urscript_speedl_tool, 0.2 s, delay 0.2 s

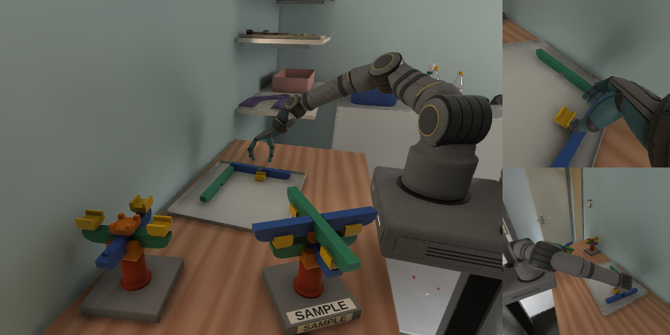R 42 411 969, -6 94 -33, -98 1 19, 46, tips 12 10 105, 17 68 105, 3 69 106. Base. Camera 492, 1 42 91, 100 -2 0

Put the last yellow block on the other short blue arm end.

speedl(in_tool([-0.008, 0.002, 0.091, -0.04, 0.00, 0.01]), a=5)
rq_move(131)
set_thumb([0.001, 0.019, 0.000])
set_index([0.000, -0.026, 0.000])
set_middle([0.000, -0.024, 0.000])
set_base([0.000, 0.000, 0.00])
